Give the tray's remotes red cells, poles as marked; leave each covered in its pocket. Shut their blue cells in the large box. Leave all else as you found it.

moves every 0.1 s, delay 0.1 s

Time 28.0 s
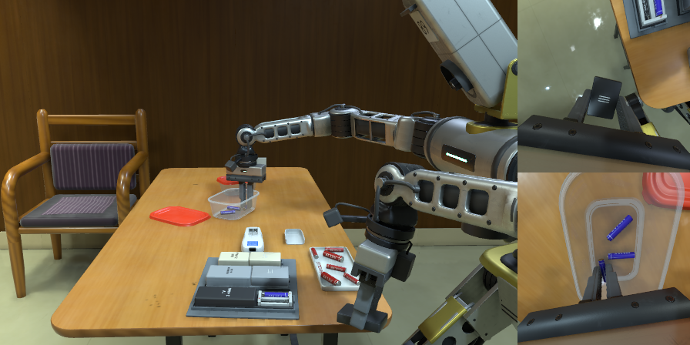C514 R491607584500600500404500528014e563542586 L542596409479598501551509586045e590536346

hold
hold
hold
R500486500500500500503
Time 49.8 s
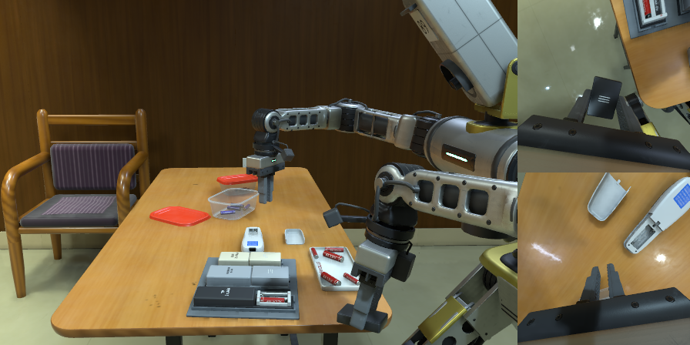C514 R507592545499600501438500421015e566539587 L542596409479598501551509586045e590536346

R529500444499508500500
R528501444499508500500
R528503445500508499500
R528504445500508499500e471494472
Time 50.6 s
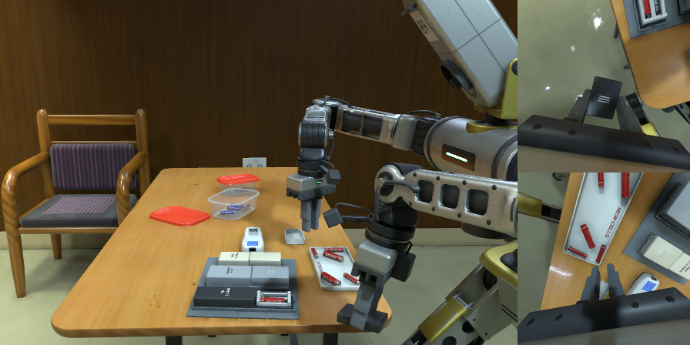C514 R533594496499600501421500438015e545535567 L542596409479598501551510586045e590536346

R527507448500508500500
R525507452500507500500
R519506463499506500500
R513504475499504500500
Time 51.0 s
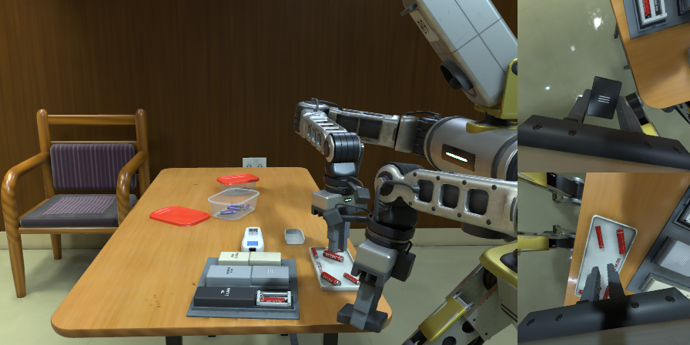C514 R545597474500600501415500448015e534536544 L542596409479598501551509586045e590536346

R506502487
hold
hold
hold
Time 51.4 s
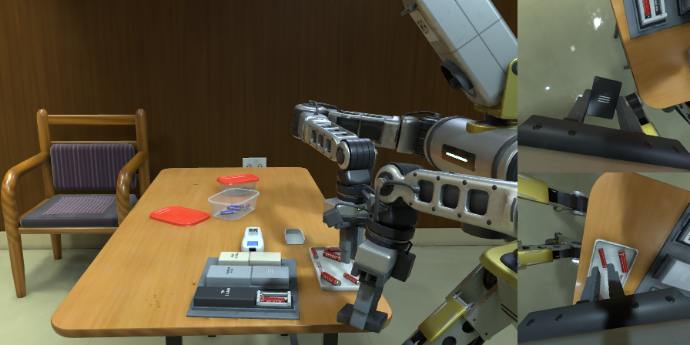C514 R548598467500600501413500451015e533536537 L542596409479598501551509586045e590536346

hold
hold
hold
R502509496
R503518493500501500500
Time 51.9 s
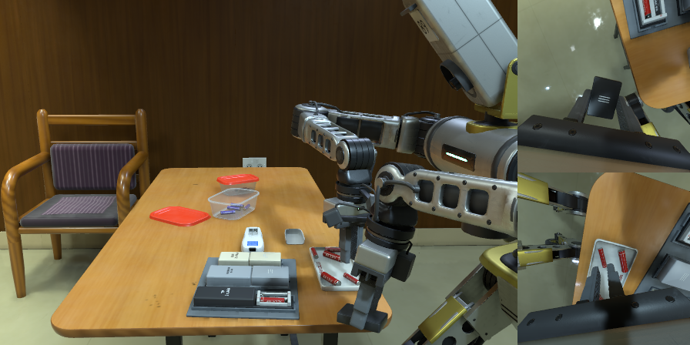C514 R548599466500600500413500451015e533537536 L542596409479598501551509586045e590536346

R502519495
R501516499
R500512500e500504499
R500507500e500501499
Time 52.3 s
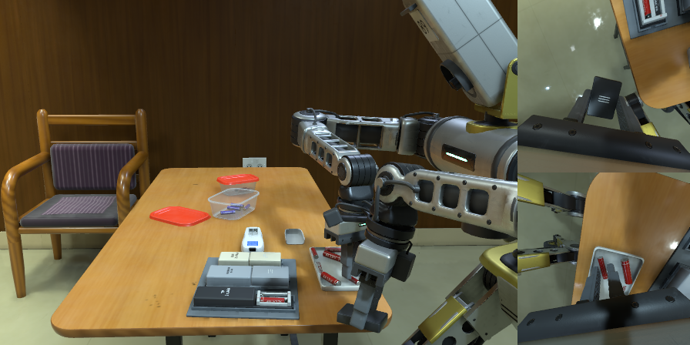C514 R549606465500600500413500452015e532540534 L542596409479598501551509586045e590536346

Re500500500
R500501500
hold
R500500500
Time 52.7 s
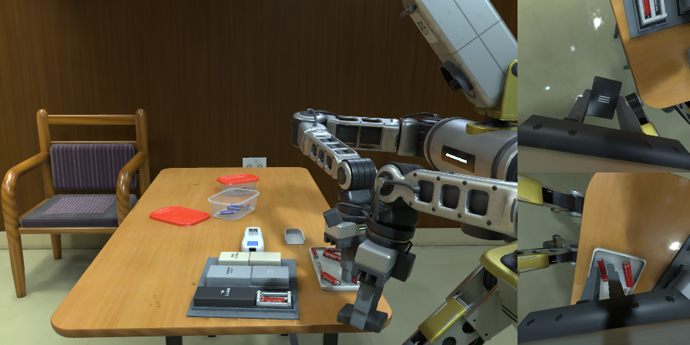C514 R549607465500600500413500452015e532541534 L542596409479598501551509586045e590537346

R500499500500500500495
hold
R500500500500500500497
hold
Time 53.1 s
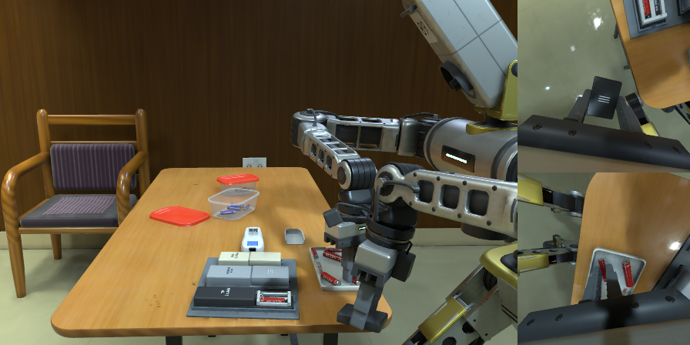C514 R549607465500600500413500451010e532541534 L542596409479598501551509586045e590537346

R500500500500500500497
R500500500500500500497
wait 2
R500490500
R499480499500502500500
R493481496500513500500
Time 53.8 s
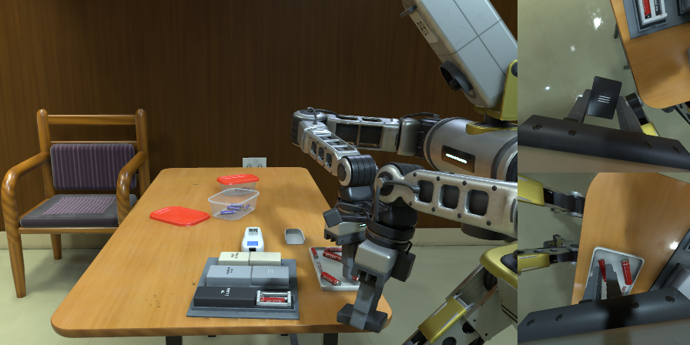C514 R549604465500600500412500452010e532540534 L542596409479598501551509586045e590537346

R486487493500527499500
R481490490500537500500
R479490488500542500500
R477491488500544500500
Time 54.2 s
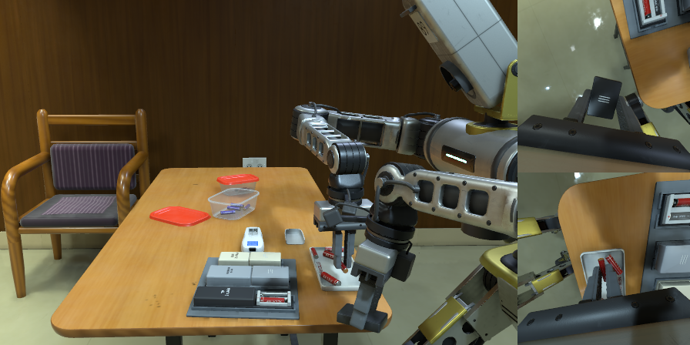C514 R542598461500600500400500494010e532537533 L542596409479598501551509586045e590537346

R477493488500544500500
R478494488500544501500e500492489
R478495488500544501500
R477497488500544500500
